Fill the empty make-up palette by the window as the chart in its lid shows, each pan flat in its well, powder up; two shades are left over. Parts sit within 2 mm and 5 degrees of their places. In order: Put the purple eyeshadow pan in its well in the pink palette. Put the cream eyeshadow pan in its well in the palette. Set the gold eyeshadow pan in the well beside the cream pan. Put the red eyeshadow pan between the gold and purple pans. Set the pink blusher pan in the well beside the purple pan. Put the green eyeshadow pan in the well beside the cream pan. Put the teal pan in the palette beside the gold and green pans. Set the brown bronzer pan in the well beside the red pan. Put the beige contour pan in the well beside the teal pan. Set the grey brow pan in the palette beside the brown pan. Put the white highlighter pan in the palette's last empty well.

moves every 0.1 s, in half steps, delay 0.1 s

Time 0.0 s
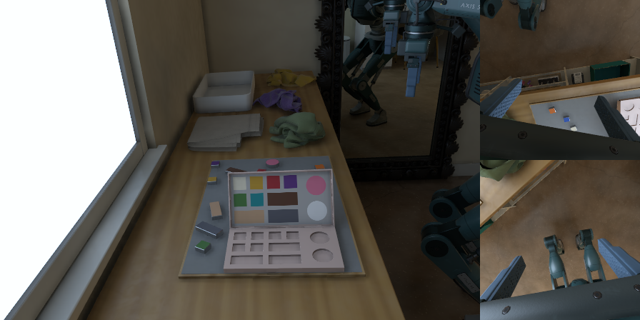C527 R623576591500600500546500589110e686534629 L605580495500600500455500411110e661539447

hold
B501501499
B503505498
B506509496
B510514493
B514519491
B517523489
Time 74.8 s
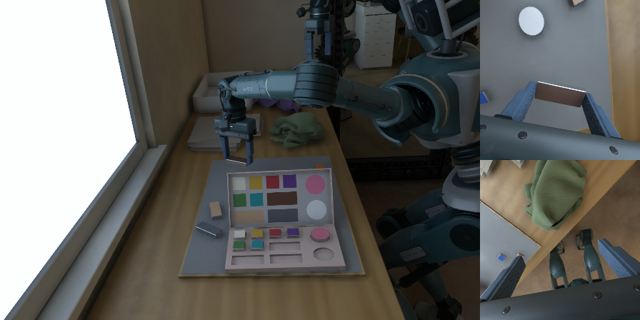C527 R560576581500600500564500576110e631534605 L488626504499600500413499549070e535559446

L519448406498482498500
L519448406498480498500
L518450410498480500500e523588442
L516464428498484500500
L512478449498488500500e500578484
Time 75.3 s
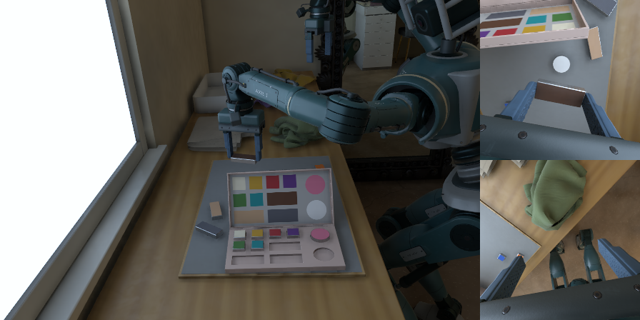C527 R560576581500600500564500576110e631534605 L494612480500600501406500534070e544574426

L508484465e500546492
L508484467498494500500e518488486
L508486463498492500500e536448477
L514488448498490500500e554430471
L521494427498486500500e577420466
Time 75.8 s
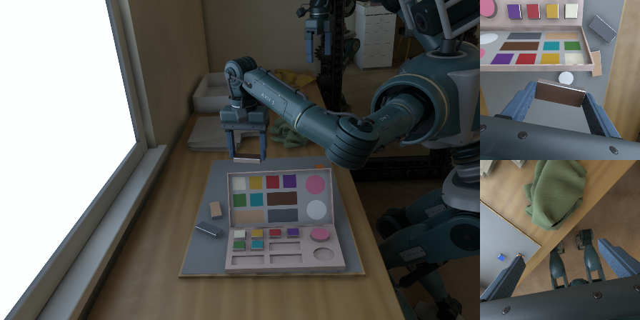C527 R560576581500600500564500576110e631534605 L496608469500600500404500526070e548580422

L526506405500482500500
L531528400500482500500
L531552407500484500500
L533566417498488500500
L534572422498490500500
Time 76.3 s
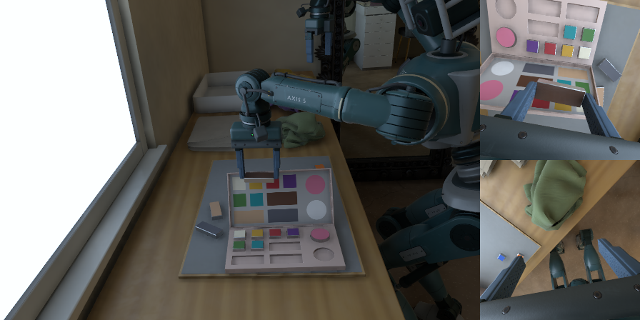C527 R560576581500600500564500576110e631534605 L503613447500600500401500512070e569565413

L535576428500492498500
L534578434500492498500
L531576445
L525564461498496500500
L515546479
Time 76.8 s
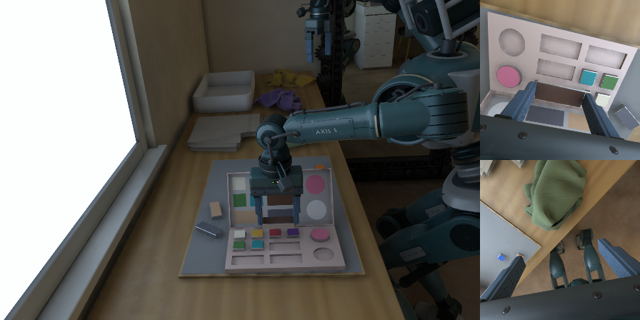C527 R560576581500600500564500576110e631534605 L511632429500600500400500505070e582565410

L506530491
L500514498
hold
hold
L500500498
L501502494
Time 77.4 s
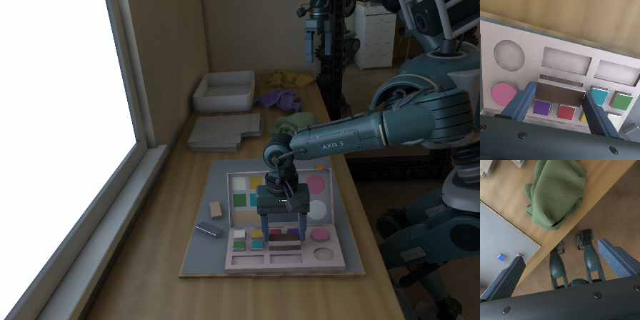C527 R560576581500600500564500576110e631534605 L513639426500600499400500504070e583565409

L501506494
L500510498502500500500
L500512502
L500512500
L500512500
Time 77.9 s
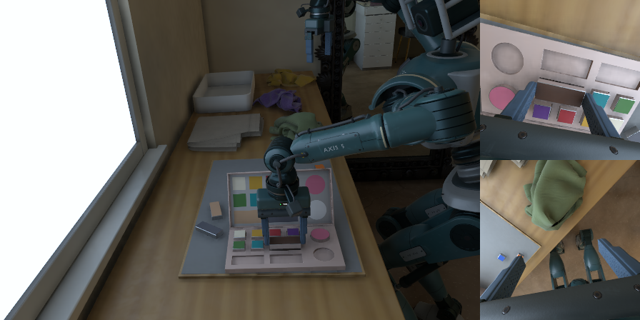C527 R560576581500600500564500576110e631534605 L513641426500600500400500504070e583566409

L500510500
hold
hold
hold
L500500500500500500504
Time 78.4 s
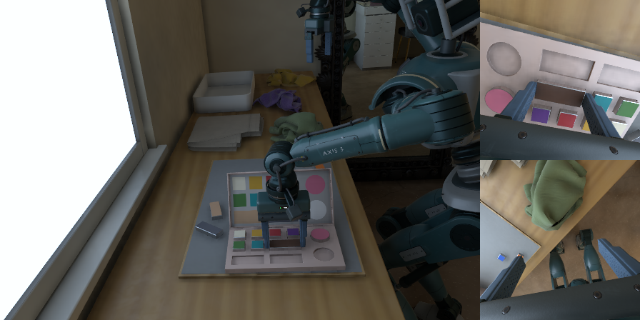C527 R560576581500600500564500576110e631534605 L513643426500600500400500504070e582566409

hold
L500498500
L500486500
L496472501
L478464505502512500500
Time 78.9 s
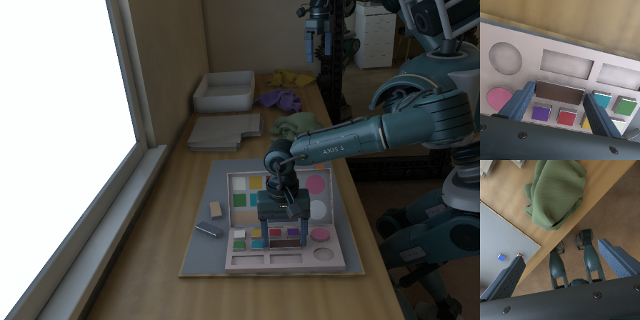C527 R560576581500600500564500576110e631534605 L513641426500600500400500504074e583566409

L458466513504524501513
L442478520504534499500
L436490520504538499500
L434498522507538497500
L435498522507538497500
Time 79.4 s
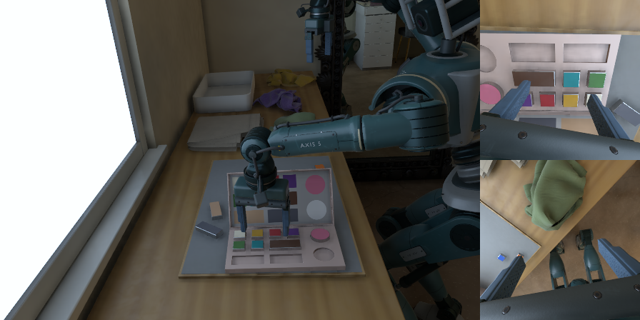C527 R560576581500600500564500576110e631534605 L500635430501600504404500529087e574569410

L436500529505538497500
L435500532505538497500
L436500539507538497500
L437500543507540497500
L439500550505540495500
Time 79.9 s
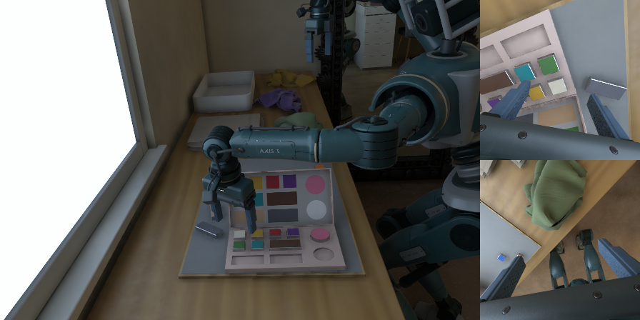C527 R560576581500600500564500576110e631534605 L484635438506599509420500560087e555580416

L441500554505538495500
L445498559505538495500
L452498559506538493500
L466498560504538493500
L478500559504538493500
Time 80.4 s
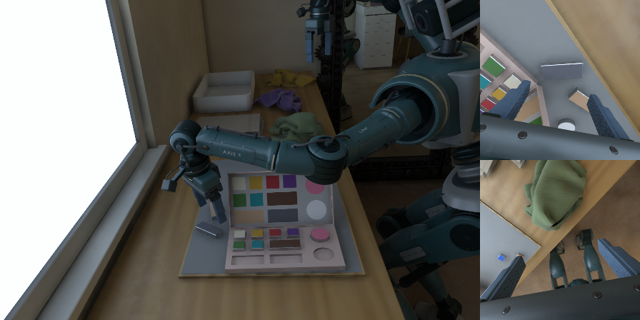C527 R560576581500600500564500576110e631534605 L470635452516598511445500584087e536595433

L494500554504538493500
L506500553504536491500e480500534
L514502548503534488500e488488524
L515502540503530488500e487482520
L510510529502520492500e493488513
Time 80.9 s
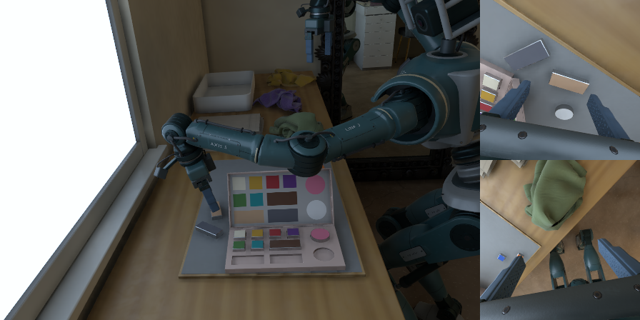C527 R560576581500600500564500576110e631534605 L471635466527596507475500597087e528597446

L507516516501512496500e494500507
L503512507
hold
L500500500
hold
L500502500
L502514500
